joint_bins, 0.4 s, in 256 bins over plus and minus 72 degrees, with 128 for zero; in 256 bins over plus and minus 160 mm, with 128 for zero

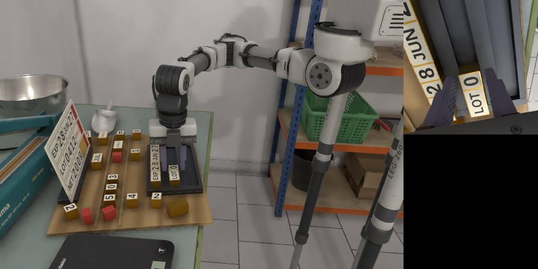R joints 64 86 -90 127 87 -92 -27, 625 2 54, -1 1 -100, -100 1 1, 35. Torso joints 656. Base. Camera 669 707 521, -14 -87 -47, -99 14 3

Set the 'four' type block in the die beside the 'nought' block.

110 131 131 112 132 128 130 84 126 128 128 128
